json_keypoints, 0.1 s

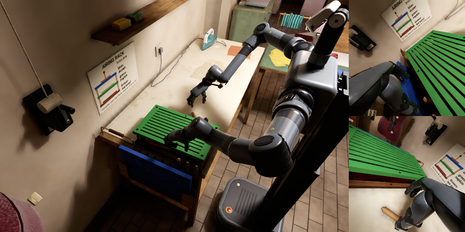R 551 -76 982, 0 0 -100, 64 77 0, 70, tips 17 3 125, 27 88 125, 6 92 125, -13 40 67. L 476 333 1043, -1 0 -100, -100 -5 1, 71, tips 17 -2 124, 27 -87 125, 6 -91 125, -13 -40 67. Base. Camera 169 935 1885, 35 -64 -69, -88 -48 0
{"right": {"points": [551.2, -76.6, 1101.9, 522.4, -110.7, 981.8, 579.7, -41.4, 982.0], "thumb": [16.9, 3.3, 125.0], "index": [27.3, 88.1, 124.8], "middle": [5.6, 91.5, 124.7], "ring": [-13.1, 40.4, 66.8]}, "left": {"points": [477.3, 333.3, 1162.6, 430.9, 330.7, 1043.0, 521.4, 335.2, 1042.2], "thumb": [17.2, -2.0, 123.9], "index": [27.2, -87.1, 124.7], "middle": [5.6, -91.2, 124.7], "ring": [-13.1, -40.2, 66.8]}, "base": [0.0, 0.0, 0.000]}

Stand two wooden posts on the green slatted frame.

{"right": {"points": [551.0, -74.4, 1093.0, 526.2, -103.6, 972.9, 575.5, -44.0, 973.1], "thumb": [16.8, 8.1, 123.5], "index": [26.3, 76.3, 124.8], "middle": [5.6, 79.5, 124.7], "ring": [-13.0, 40.2, 67.0]}, "left": {"points": [475.1, 332.7, 1155.3, 438.0, 330.5, 1035.6, 510.0, 334.2, 1034.9], "thumb": [17.2, -12.4, 123.9], "index": [26.2, -75.6, 124.8], "middle": [5.6, -79.1, 124.7], "ring": [-12.9, -40.2, 66.7]}}
